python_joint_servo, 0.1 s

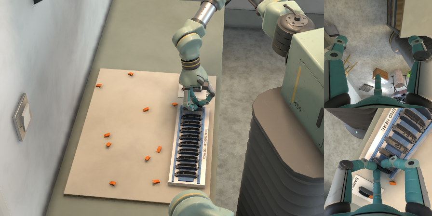R joints 93 94 -125 127 -110 70 -148, 238 -387 874, -7 30 -95, 91 -37 -19, 12, tips 0 -12 130, 16 7 133, -13 4 133. L joints 107 47 -98 92 -117 116 -84, 522 291 1106, 0 0 -100, 0 -100 0, 142, tips 0 82 147, 71 -41 147, -71 -41 147. Torso joints 420. Base. Camera 722 750 2113, -21 -67 -71, -95 31 -1
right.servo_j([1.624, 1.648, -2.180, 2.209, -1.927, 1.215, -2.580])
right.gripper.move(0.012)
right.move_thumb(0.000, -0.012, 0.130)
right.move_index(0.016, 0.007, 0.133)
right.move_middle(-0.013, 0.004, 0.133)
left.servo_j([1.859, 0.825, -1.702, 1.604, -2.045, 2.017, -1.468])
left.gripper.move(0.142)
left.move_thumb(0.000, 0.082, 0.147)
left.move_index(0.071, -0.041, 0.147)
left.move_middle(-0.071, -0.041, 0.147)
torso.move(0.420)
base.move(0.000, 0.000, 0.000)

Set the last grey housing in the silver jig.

right.servo_j([1.625, 1.644, -2.179, 2.212, -1.928, 1.215, -2.573])
right.gripper.move(0.000)
right.move_thumb(0.000, -0.012, 0.131)
right.move_index(0.009, 0.005, 0.129)
right.move_middle(-0.006, 0.004, 0.130)
